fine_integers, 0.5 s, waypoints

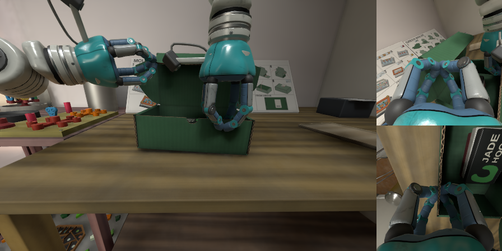R 389 -61 60, 0 -1 -100, 69 -73 1, 1, tips 0 -7 118, 8 0 119, 0 7 120, -9 0 120. L 472 77 179, 51 -85 14, -83 -44 36, 0, tips 0 8 117, 5 0 116, 0 -5 116, -7 0 118. Base. Head 0 17. Camera 170 0 126, 96 0 -30, 0 -100 0
38854,-6146,5976,29064,11576,-48,64,0,-721,11842,772,0,11943,0,682,11986,-948,0,12007,47185,7742,17854,15077,-5170,14084,0,0,750,11728,528,0,11561,0,-501,11642,-714,0,11804,0,0,0,-14,2998

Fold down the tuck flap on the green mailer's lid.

38684,-5929,5545,28951,11984,-162,0,0,1427,9995,-2545,0,8666,0,-2622,8579,2553,0,8557,48171,7210,16147,12766,-7375,16990,0,0,-1045,10324,-1985,0,9338,0,2130,9049,2079,0,9156,0,0,3,-19,3000
